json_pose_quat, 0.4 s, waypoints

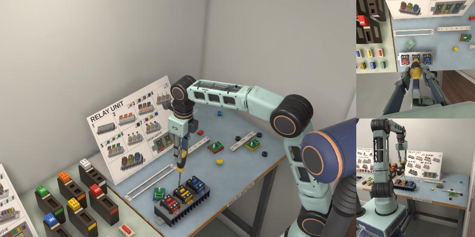R 494 159 268, -2 0 -100, 33 -94 -1, 31. Base. Camera -337 883 1382, 58 -49 -65, -62 -78 4
{"arm": {"position": [0.494, 0.159, 0.268], "rotation": [0.004, -0.986, -0.166, 0.009], "gripper": 0.031}, "base": [0.000, 0.000, 0.000]}

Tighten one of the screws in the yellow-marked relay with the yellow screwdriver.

{"arm": {"position": [0.495, 0.161, 0.265], "rotation": [0.006, -0.998, 0.062, 0.008], "gripper": 0.022}}
